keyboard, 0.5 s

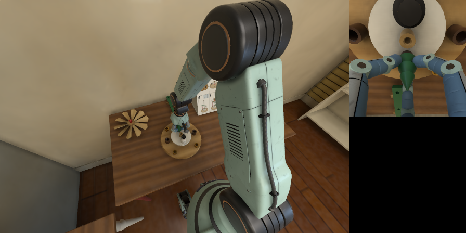R 24 648 381, -1 100 1, -98 -1 18, 20, tips 0 -19 145, 14 9 145, -16 9 146. Base. Camera 725, 0 81 58, 100 0 0

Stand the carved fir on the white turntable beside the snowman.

> a1 r21 w3 e1 j1 z10 thumb 0 -5 0 index 5 3 0 middle -5 3 1
